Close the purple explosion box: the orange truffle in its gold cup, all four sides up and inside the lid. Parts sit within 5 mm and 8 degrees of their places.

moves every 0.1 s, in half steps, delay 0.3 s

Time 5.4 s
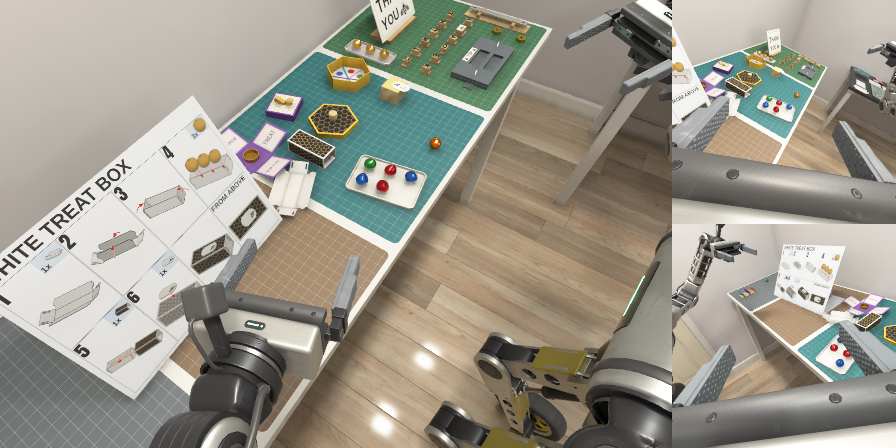C556 R595602390411525462460496592110e674654400 L487604310527525593596490475110e505640216

hold
R486522515500504493500
R465554539501512483500
R451574555501518478500
R450578557503520477497
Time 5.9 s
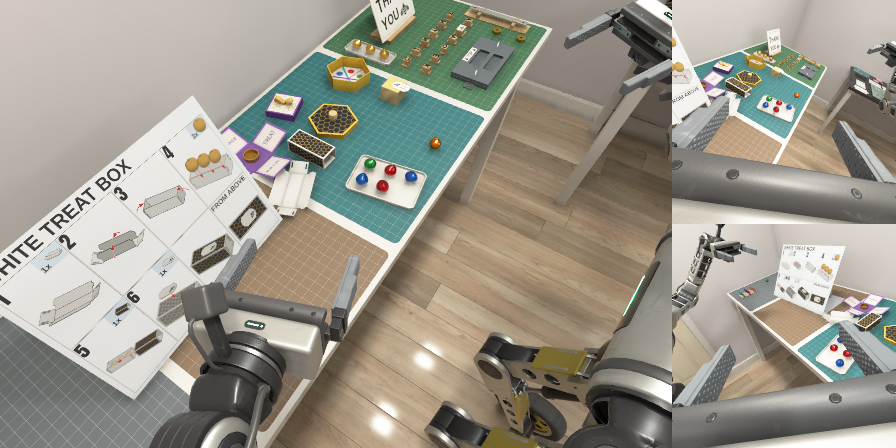C556 R594604391411526463461497592110e674654400 L487604310526525593596490475110e505640216

R452580556504520475500
R452582556502520476488
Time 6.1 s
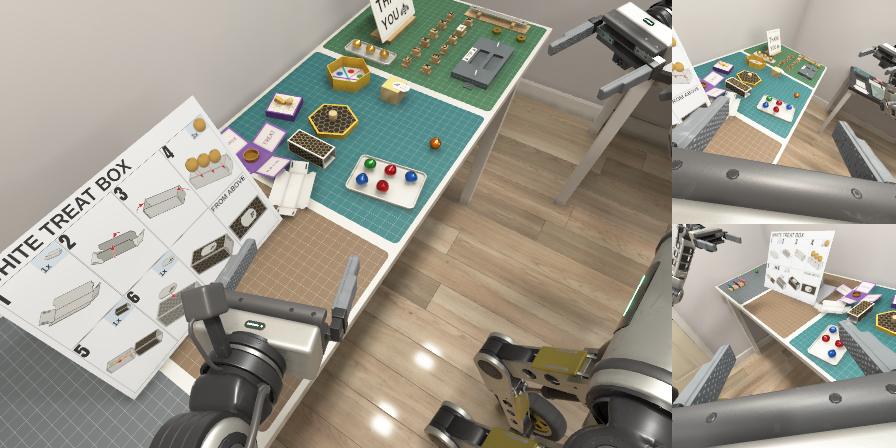C556 R590610396411532468465499594110e675654400 L487604310526525593596490475110e505640216

R454584555502520476500
R455584554504522475472
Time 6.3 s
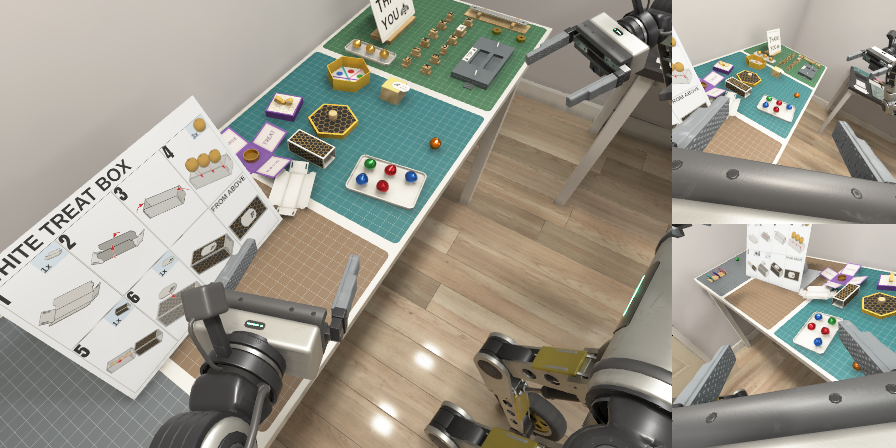C556 R585619402412540474472501596110e676653400 L487604310526525593596490475110e505640216

R459586552503522473500
R464588549503522473479
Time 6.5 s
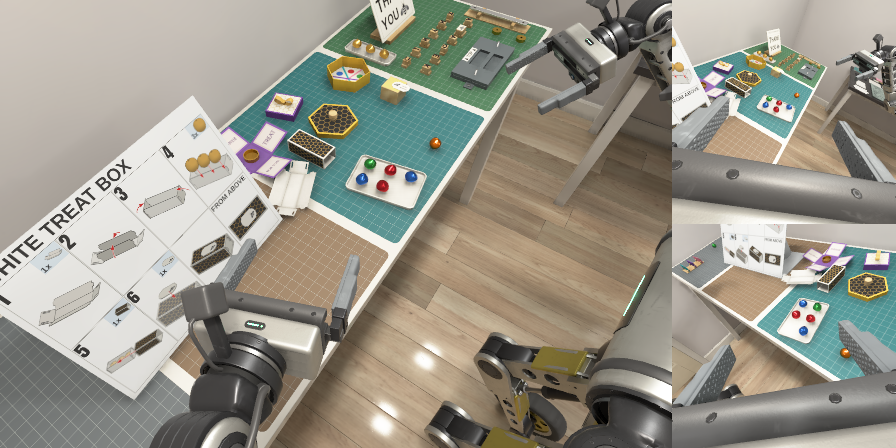C556 R579628408415549481479503598110e678650400 L487604310526525593596490475110e505640216

R468590547503522473500
R470590543504524472477
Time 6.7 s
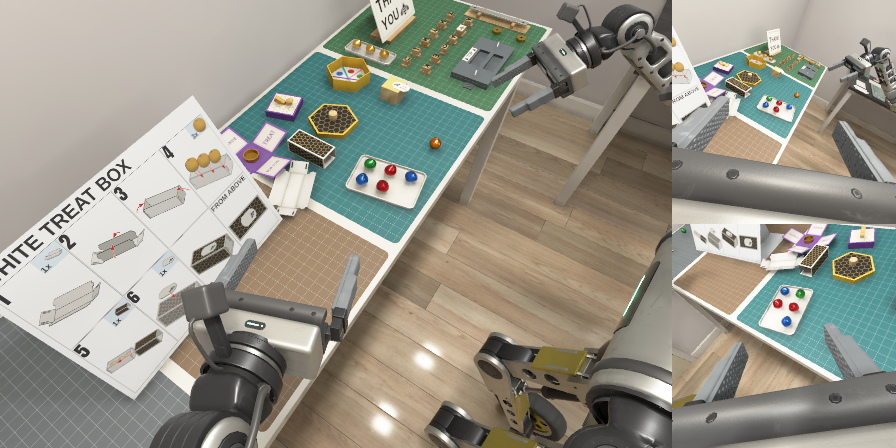C556 R575638414419557488488503599082e677646401 L487604310526525593596490475110e505640216

R473590541503524470500
R475590540502522471500
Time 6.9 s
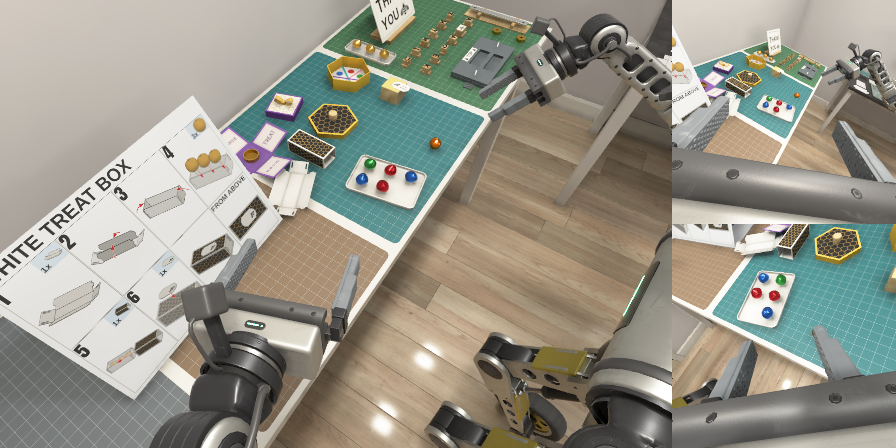C556 R571648419424565495496503600061e674646403 L487604310526525593596490475110e505640216

R481566530502516480500
R491528512502508492500
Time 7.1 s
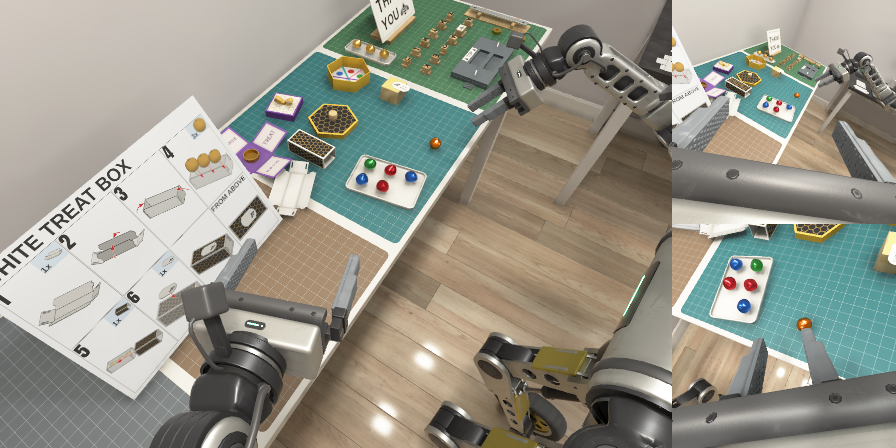C556 R568658424432573502505502600038e669649405 L487604310526525593596490475110e505640216

hold
hold
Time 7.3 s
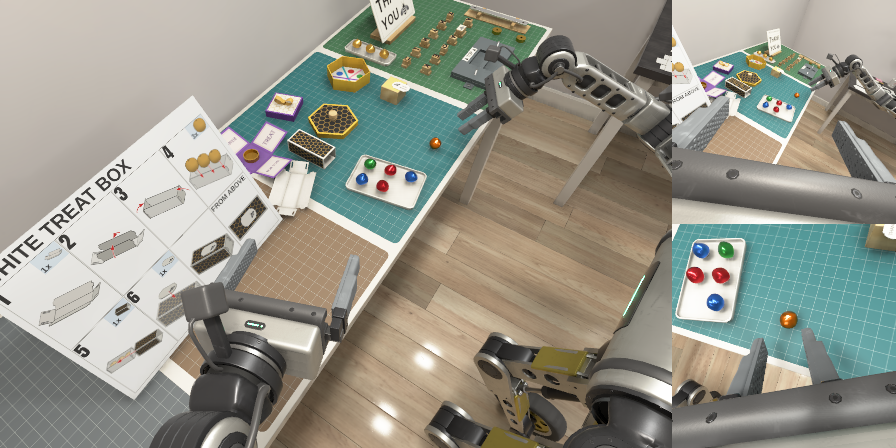C556 R565667428440580507513501599038e663652406 L487604310526525593596490475110e505640216

R497502499
R478518502
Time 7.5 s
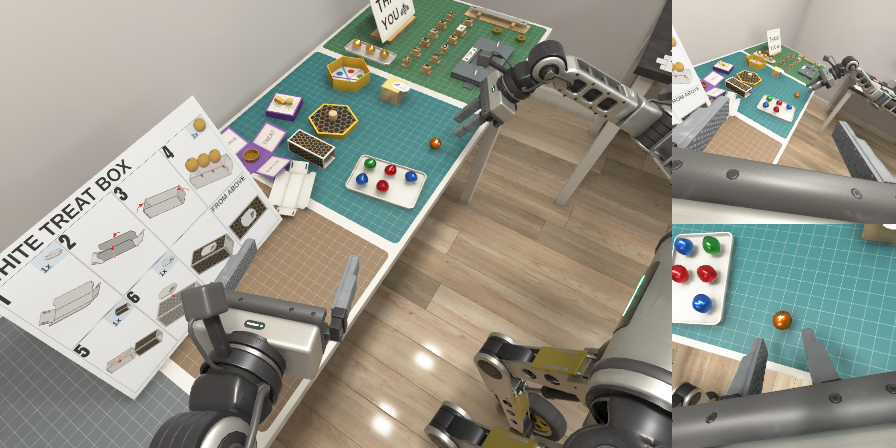C556 R565669429442581509515500599038e660653406 L487604310526525593596490475110e505640216

R460536503
R455542503
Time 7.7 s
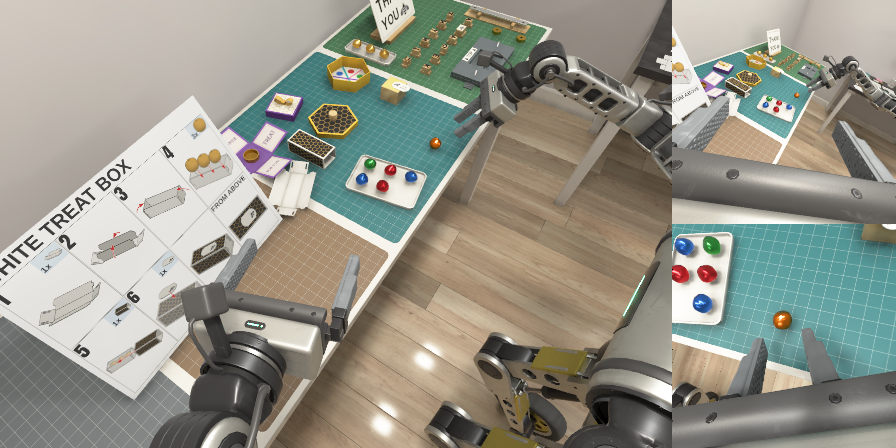C556 R565669429442581509515500599038e660653406 L487604310526525593596490475110e505640216

R464540503
R476536503
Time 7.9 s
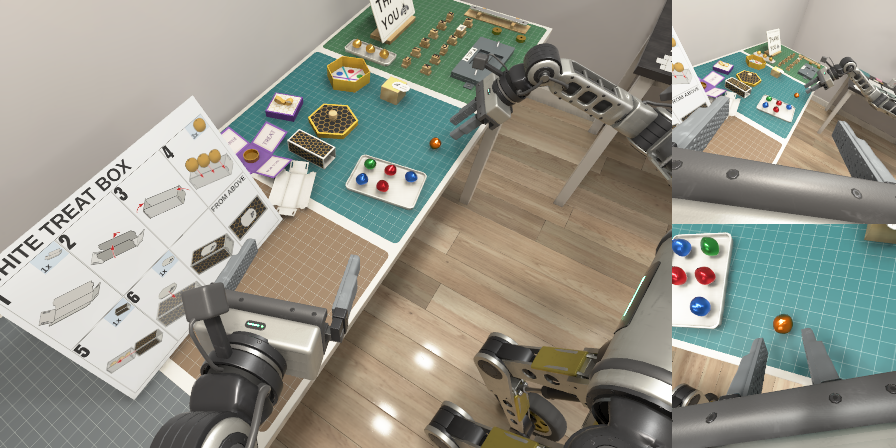C556 R561672429442581509515500599038e659654406 L487604310526525593596490475110e505640216

R485532502
R491518501
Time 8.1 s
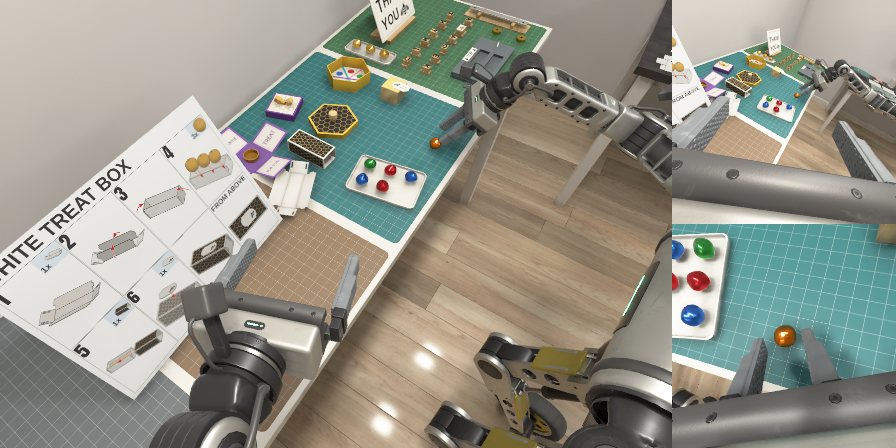C556 R557676430442581509515500599038e654657406 L487605310526525593596490475110e505640216

hold
R500502500
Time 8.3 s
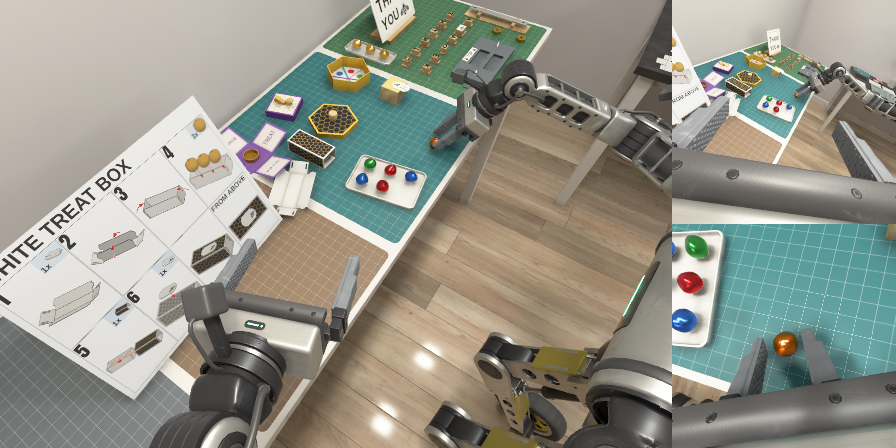C556 R555680430442581509515500599038e652658406 L487604310527525593596490475110e505640216

R500502500500500500497
R500500500500500500496
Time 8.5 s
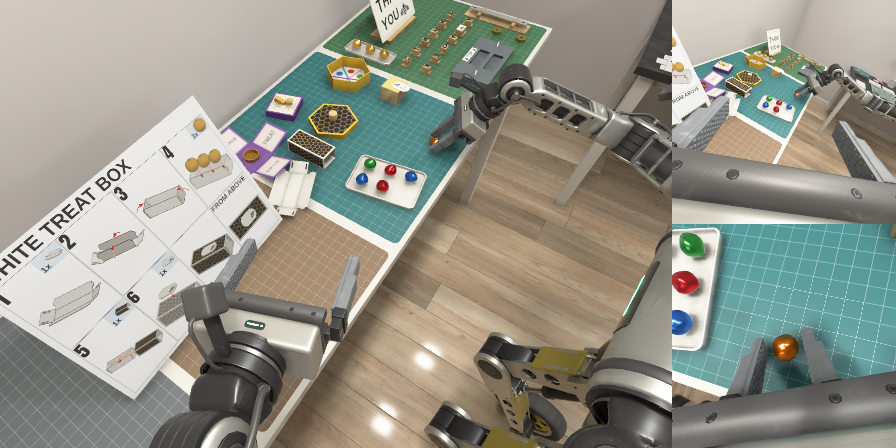C556 R554682430442581509515500599038e651659406 L487604310527525593596490475110e505640216

R500500500500500500497
hold
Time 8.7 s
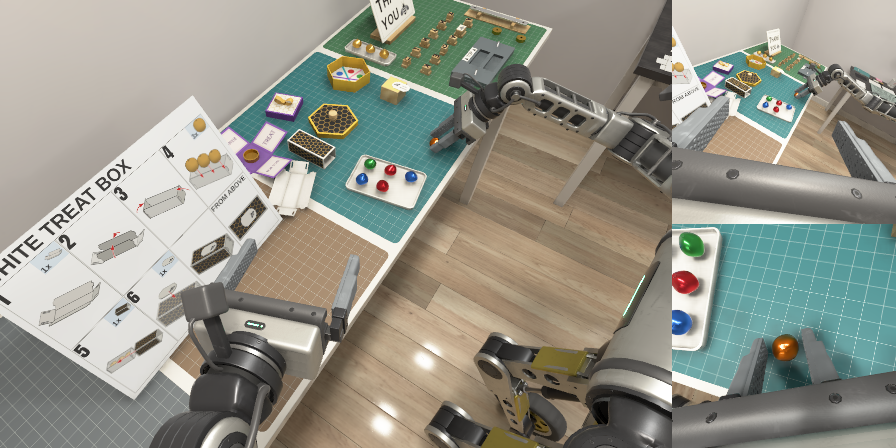C556 R554682430442581509515500599036e651659406 L487604310527525593596490475110e505640216

R500500500500500500497
hold
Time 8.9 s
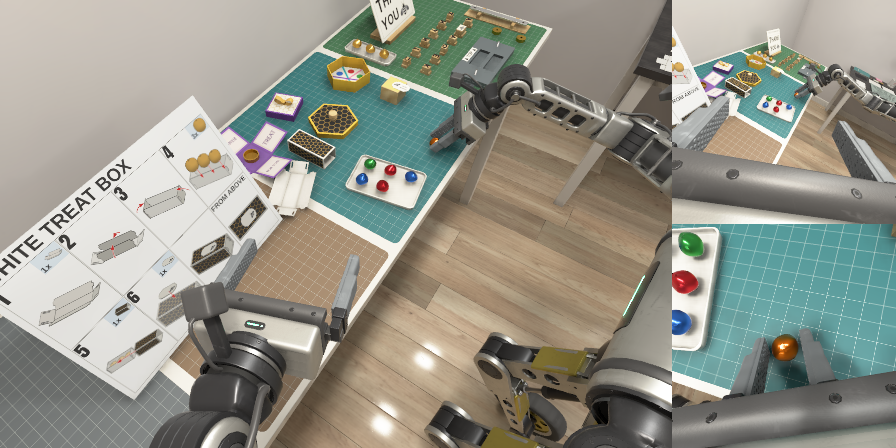C556 R554682430442581509515500599032e651660406 L487604310527525593596490475110e505640216

R500500500500500500497
hold
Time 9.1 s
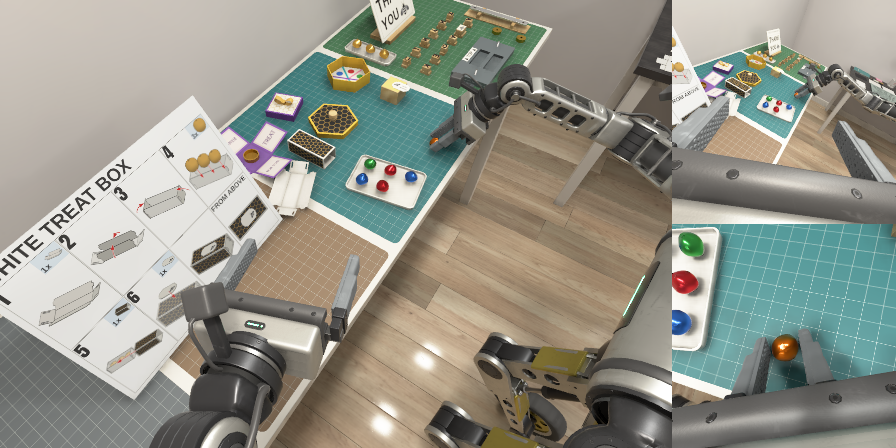C556 R554682430442581509515500599029e651660406 L487604310527525593596490475110e505640216

hold
R500500500500500500497
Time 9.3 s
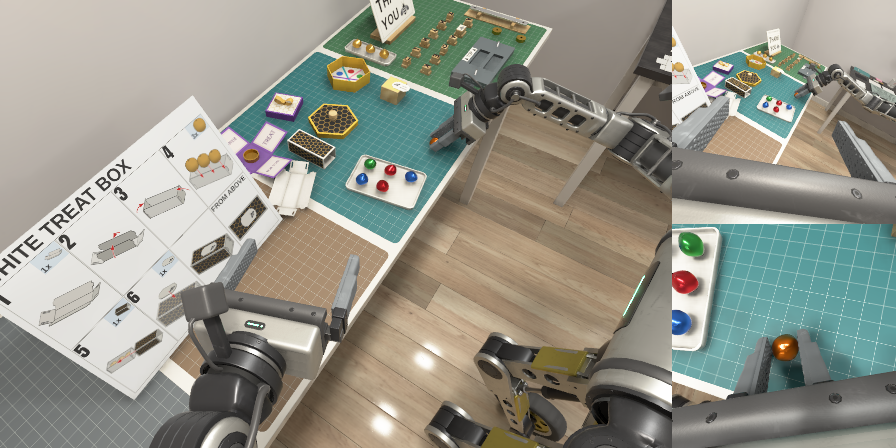C556 R554682430442581509515500599027e651660406 L487604310527525593596490475110e505640216

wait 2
R500458500
R500414500
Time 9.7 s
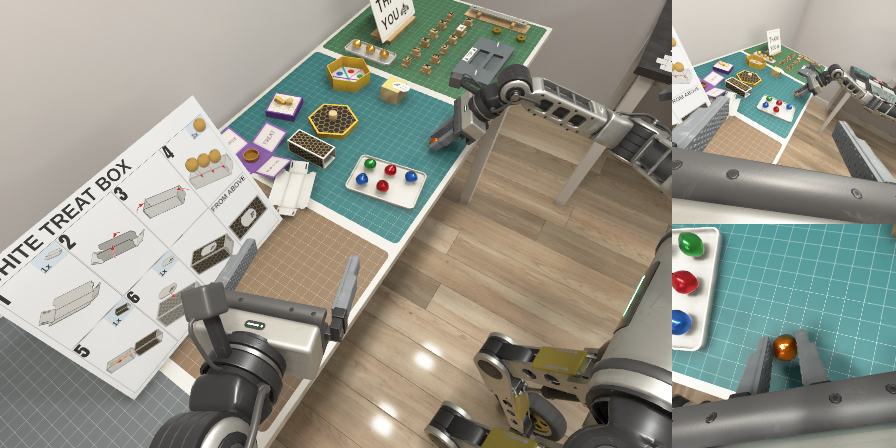C556 R554682430442581509515500599026e651660406 L487604310527525593596490475110e505640216

R500398500
R500408500
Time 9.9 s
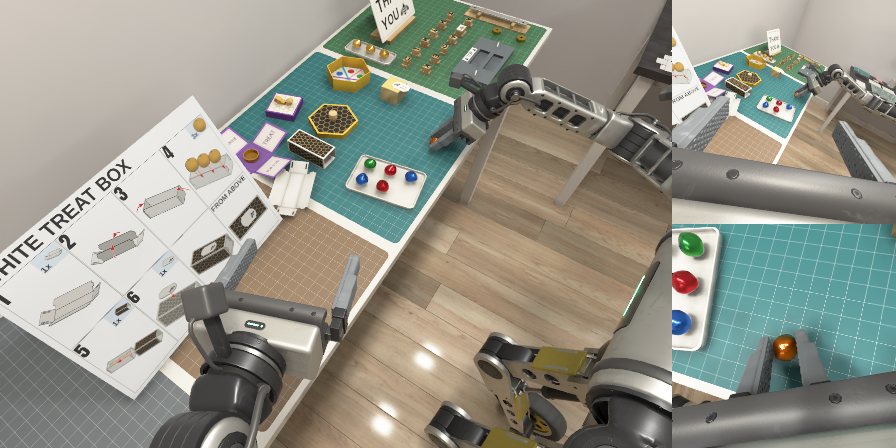C556 R554679430442581509515500599026e651658406 L487604310527525593596490475110e505640216

R500444500
R500482500
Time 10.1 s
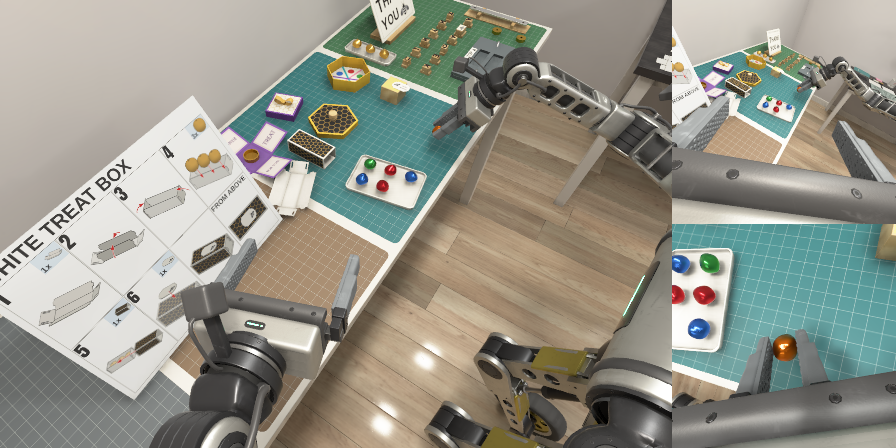C556 R554670430442581509515500599026e650656407 L487604310527525593596490475110e505640216

hold
R500500500
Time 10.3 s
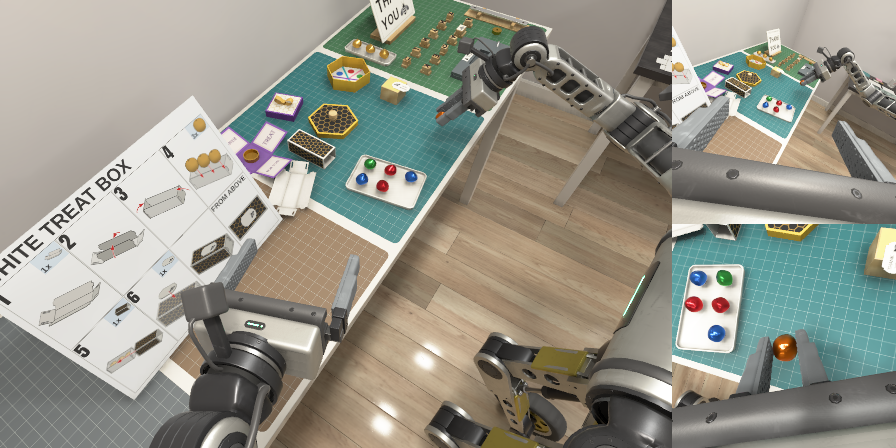C556 R554661430441581509515500599026e647652409 L487604310527525593596490475110e505640216

B501500501
B507500507
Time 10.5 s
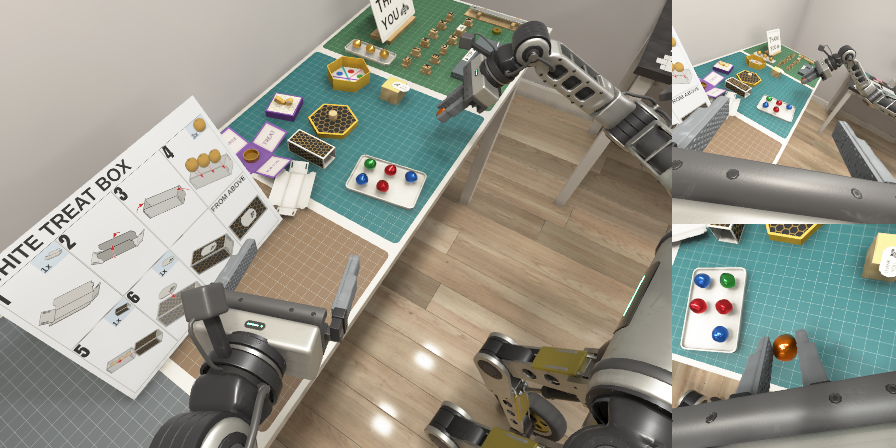C556 R554660430442581509515500599026e646652409 L487604310527525593596490475110e505640216

B519500518
B534501531
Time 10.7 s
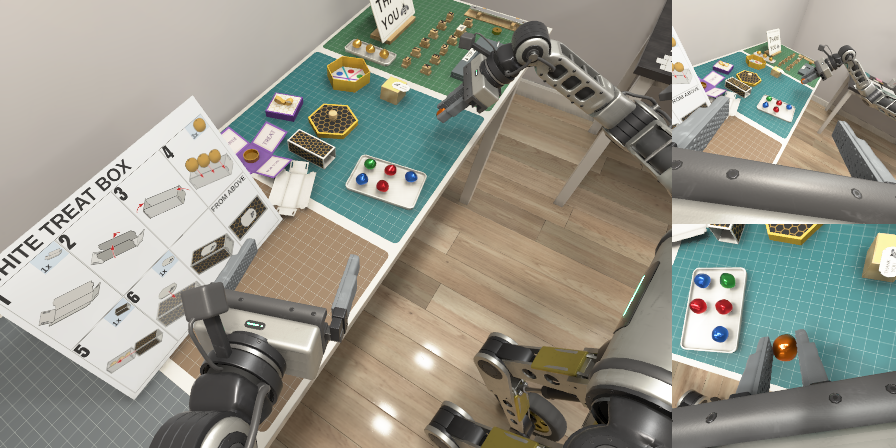C556 R554660430442581509515500599026e646652409 L487604310526525593596490475110e505640216

R494504501 L496504500 B546502542
B554502550
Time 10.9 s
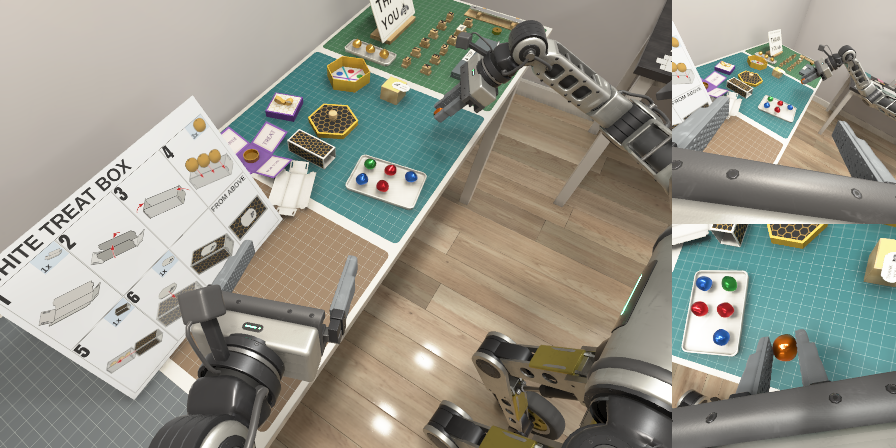C556 R548660431441581508513500599026e641652412 L485604309524525594597490478110e504640216

B558503555
B560503556
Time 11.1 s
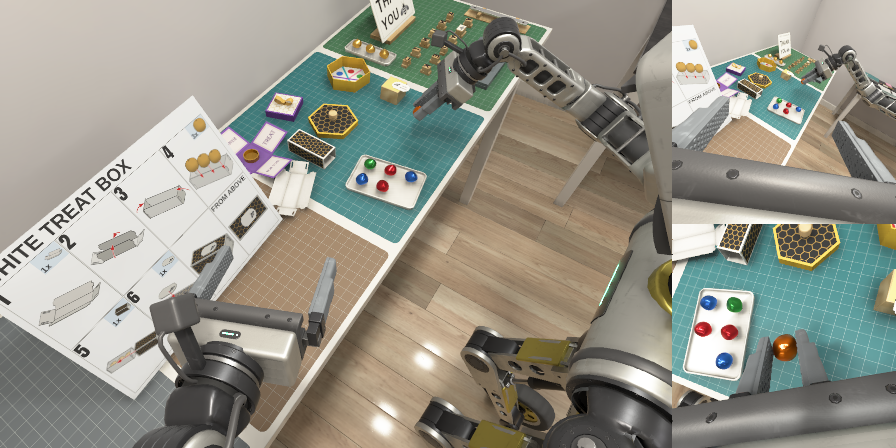C556 R536660432441581505508500600026e634652416 L478604308520525595598490482110e503640216

L499500498 B558503554
B553503550
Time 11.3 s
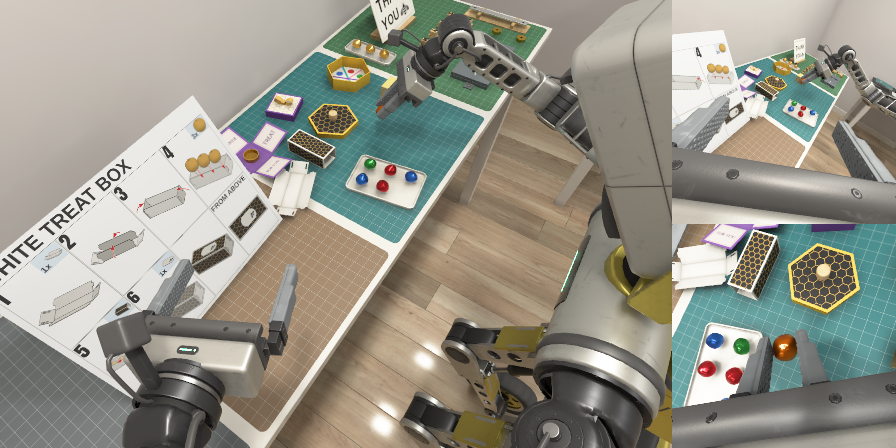C556 R509660433441581499498500600026e604652429 L465604304510525596599490492110e498640214

B544502542
B532501531
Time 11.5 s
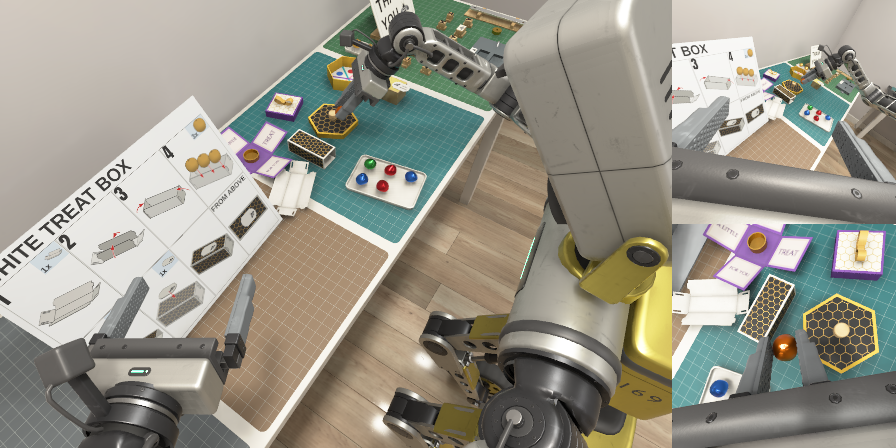C556 R492660433441581495491500600026e593652432 L456605300504525597599490499110e496640213

L503498501 B519500518
hold
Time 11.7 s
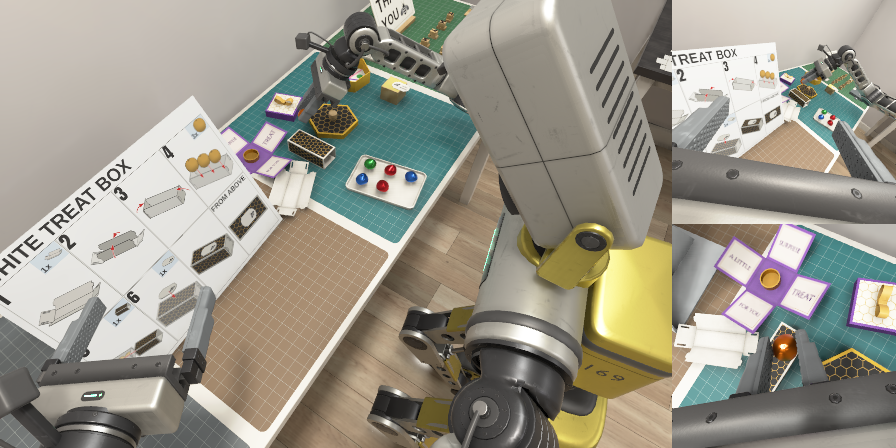C556 R473660430442581491484500599026e572652438 L447605296497525597599490506110e493640212

R505498501 L502498503
hold
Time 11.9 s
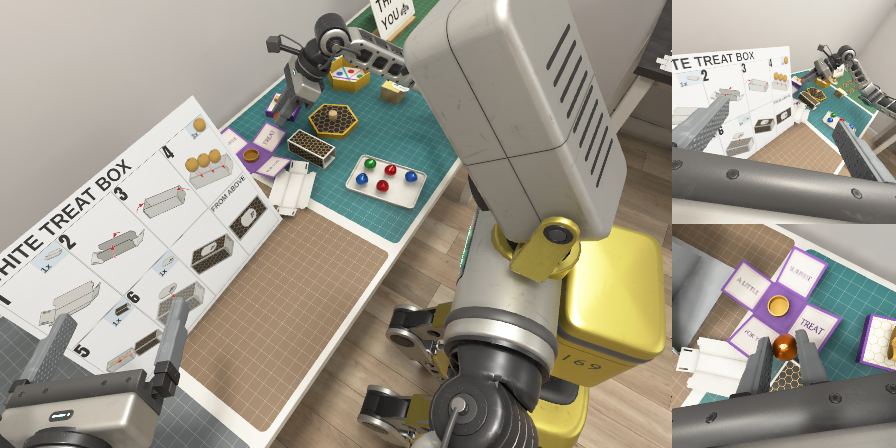C556 R462660429442581488480500598026e558652441 L441605293493525597599489510110e491640211

L500500500
hold
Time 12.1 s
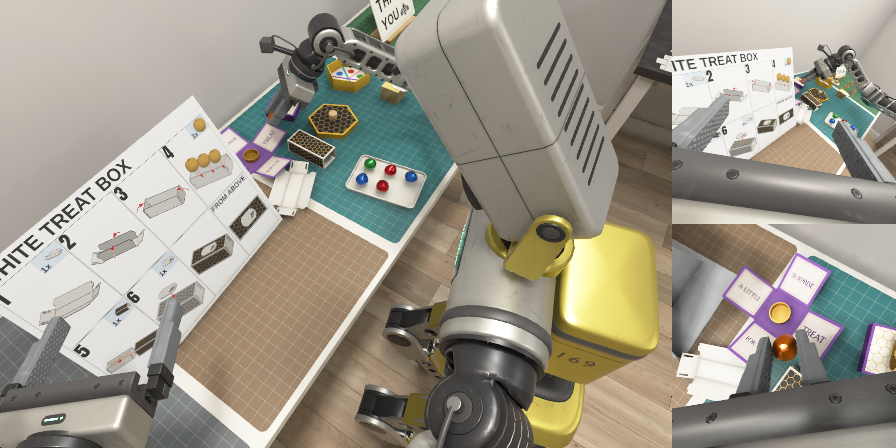C556 R461660428442581488479500598026e555652441 L441605293492525597599489511110e490640211

hold
R486506497500516500500 L519534521499504503500
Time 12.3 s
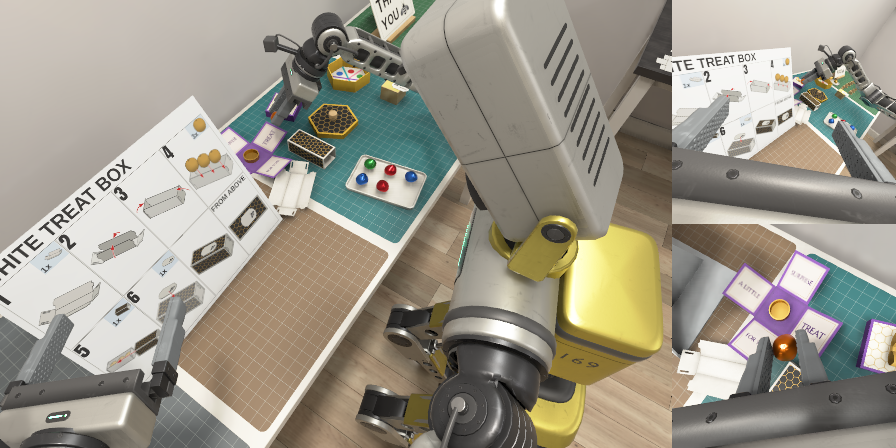C556 R462660429442581488480500598026e556652441 L442604293492525597599490511110e490640211

R473512493500532500500 L536570541500508504500
R467514492500538500500 L542582547500510504500
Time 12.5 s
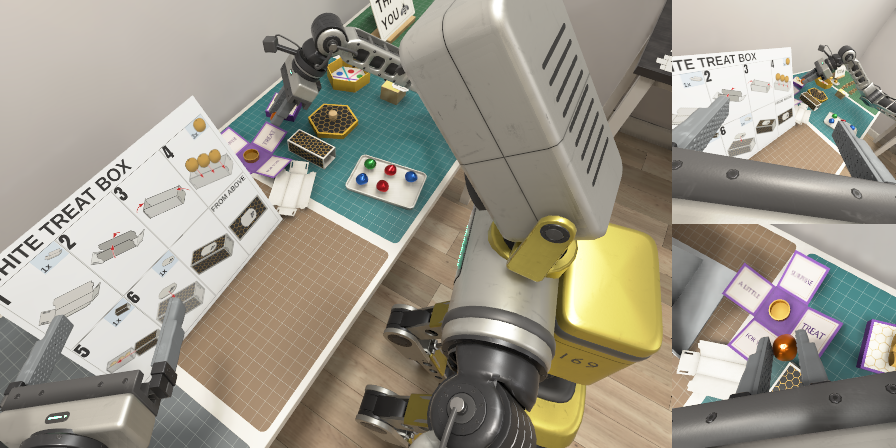C556 R462660429442581488480500598026e556652441 L441604293492525597599490511110e490640211

R468514493500538500500 L544580546500510504500
R470514492500536500500 L546580547499510503500
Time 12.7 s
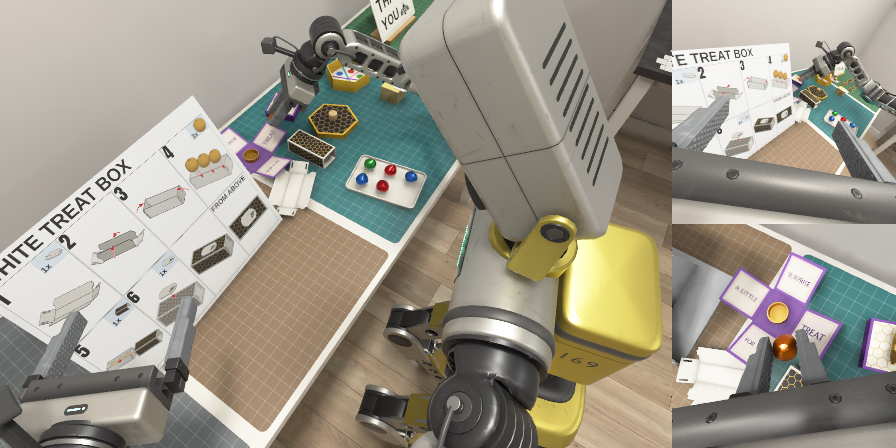C556 R460661428441581493488500599026e555652441 L444610296494525597599491508110e492640210

R470514492500536500500 L547580544499512503500
R470514492500538500500 L548578541500512504500
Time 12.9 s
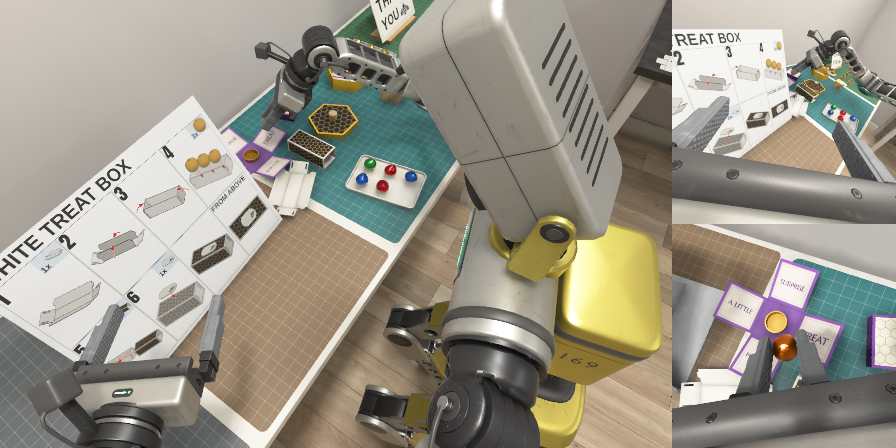C556 R456663427441581501502500600026e551653440 L449619301497525597600493505110e496642208

R472514491500538500500 L550580540499510505500
R473514493500536500500 L551580539499510505500
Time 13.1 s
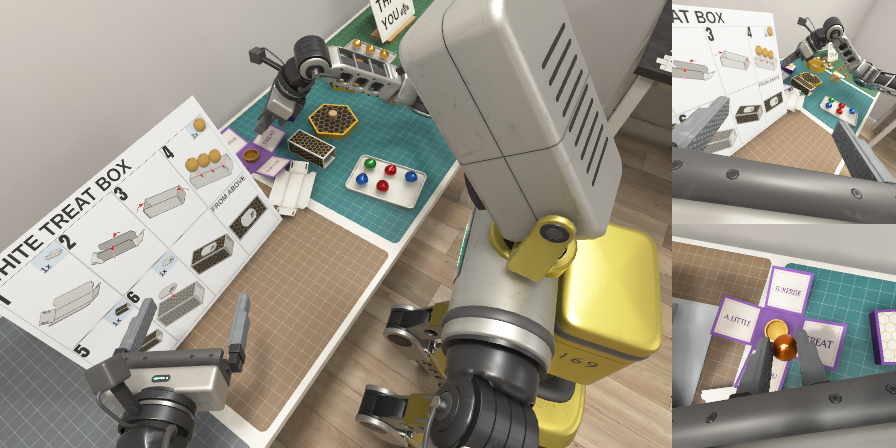C556 R453664427442581509516500599026e547653438 L454627306501525597600494501110e498645207

R474520495500536500500 L552580537500510504500
R480538493501532502500 L554580536499510503500
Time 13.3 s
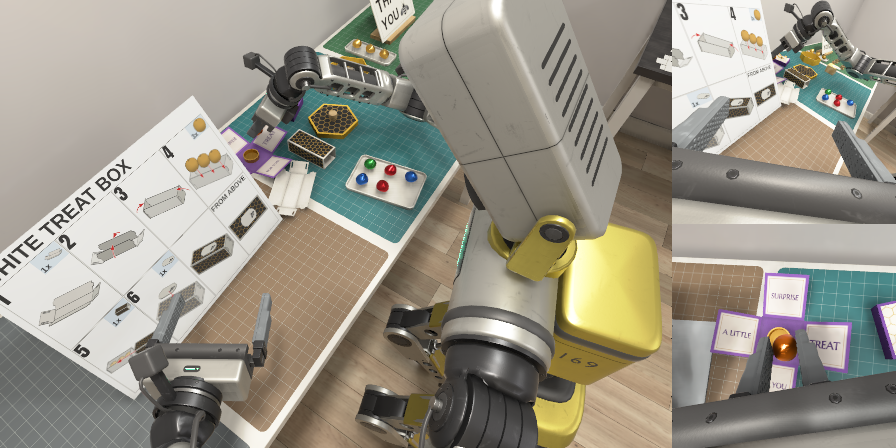C556 R449666426444581518530500595026e543654435 L459636311504525597600496497110e500650207

R488554495501524502500 L552574532499510503500
R496540500500512500500 L533544520499506503500
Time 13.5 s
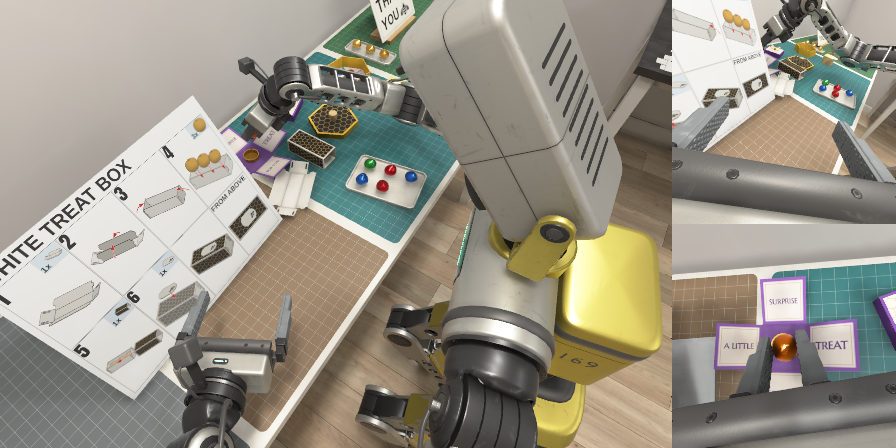C556 R446668425448581527546500589026e536655431 L467647316508525596600498492110e503656208

R500514500 L511514507
R502500499500500500500
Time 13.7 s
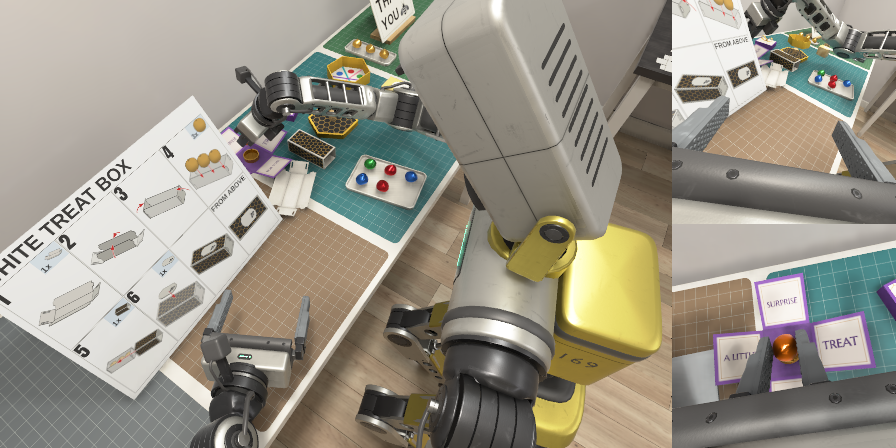C556 R444672424450581531553500585026e535656429 L471654319511525596599499489110e504658209

hold
R500502500
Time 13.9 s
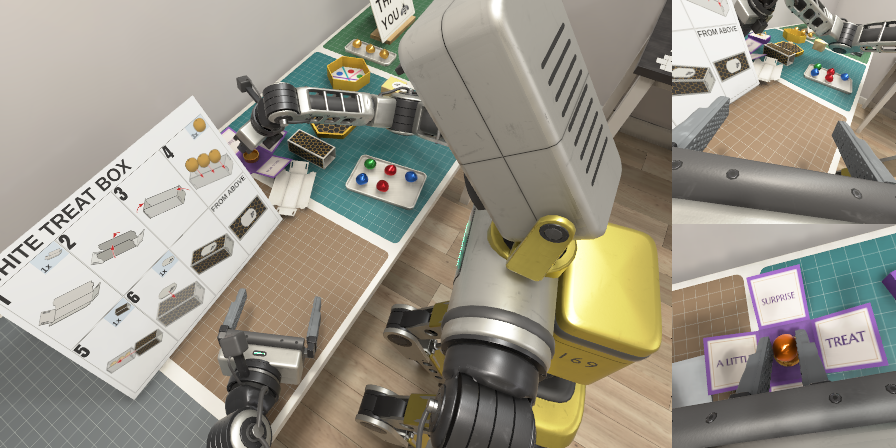C556 R444676425451581533556500583026e534658428 L474657321512525596599500488110e505661209

R498514501
R498528501
R500526500
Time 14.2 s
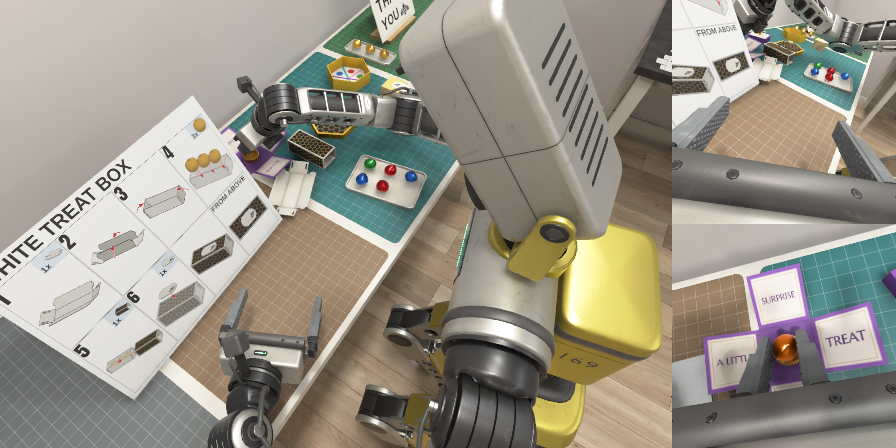C556 R444676424451581533556500583026e535658428 L474658321512526596599500487110e505661209

R500514500
R500504500
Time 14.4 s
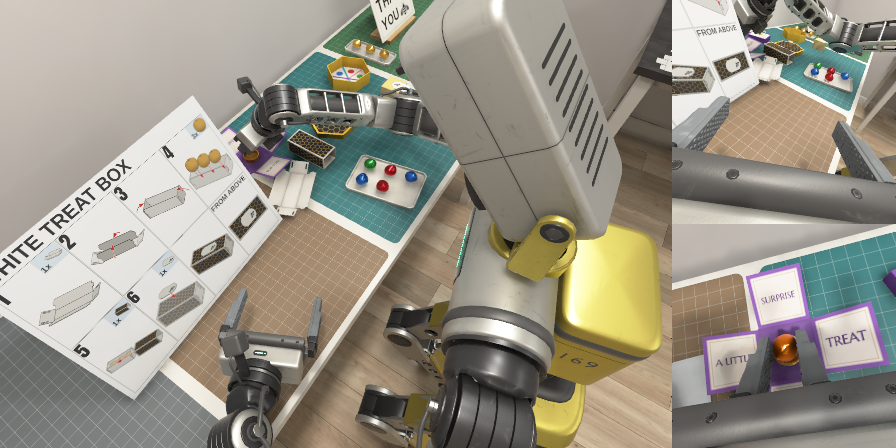C556 R444678424451581533556500583026e535659428 L474657321512526596599500487110e505661209

R500502500500500500521
R500500500
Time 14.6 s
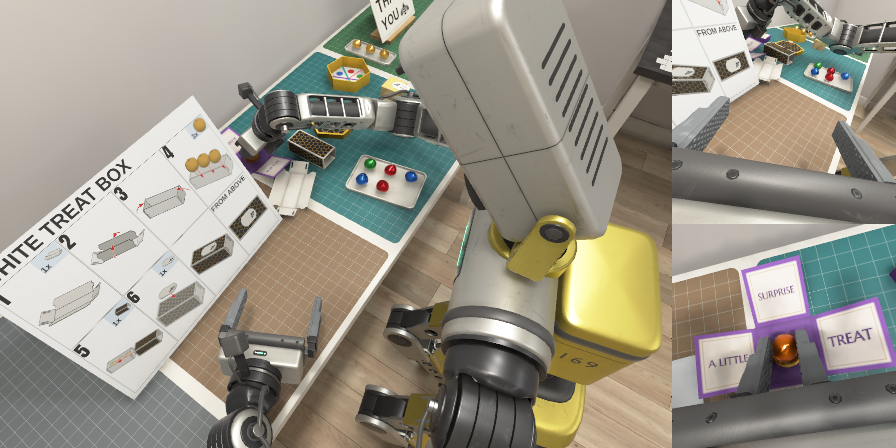C556 R444681425451581533556500583026e536660428 L474657321512526596599500487110e505661209

hold
hold
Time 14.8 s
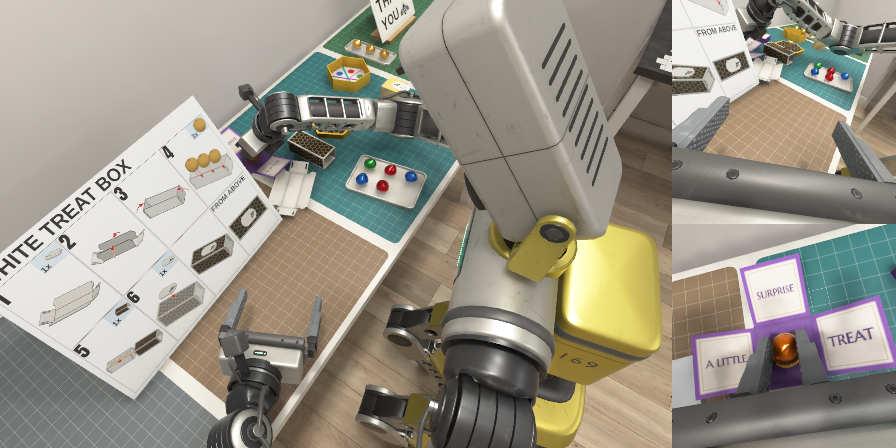C556 R444681425451581533556500583026e536660428 L474657321512526596599500487110e505661209

hold
hold
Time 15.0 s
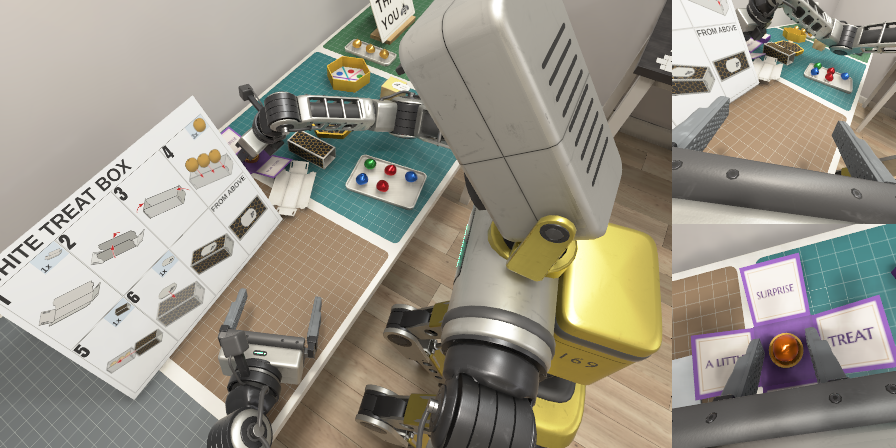C556 R444681425451581533556500583047e536660428 L474657321512526596599500487110e505661209

R500502500492500486500
R502504499483500475500
R502504499480500470500
R503502498480500470500
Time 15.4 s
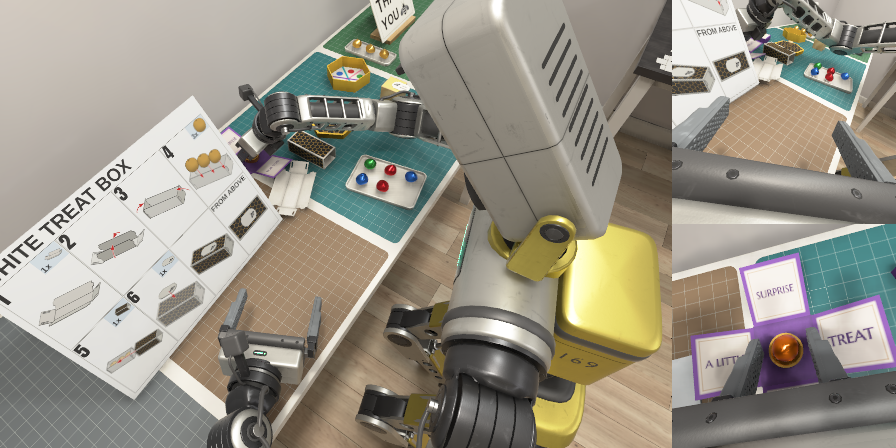C556 R444681425451581533556500583047e536660428 L474657321512526596599500487110e505661209

R503502498480500470500
R503502498480500470500
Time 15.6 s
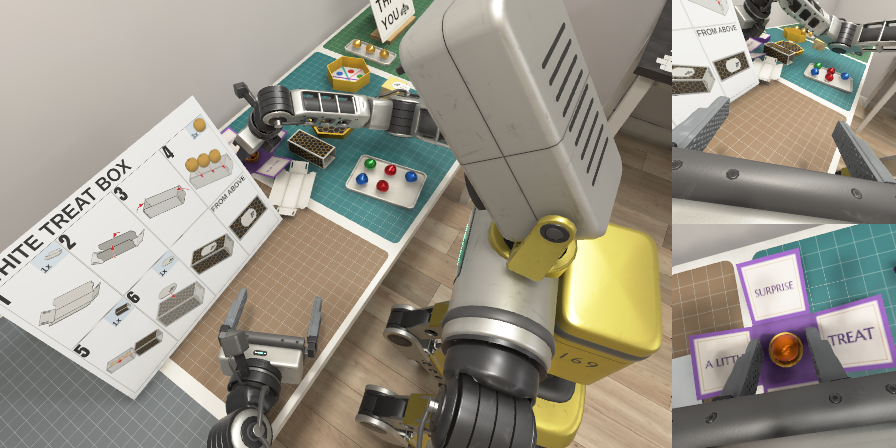C556 R444681425459587528556500583047e532658427 L474657321512526596599500488110e505661209

R502502499481500472500
R502502499482500474500
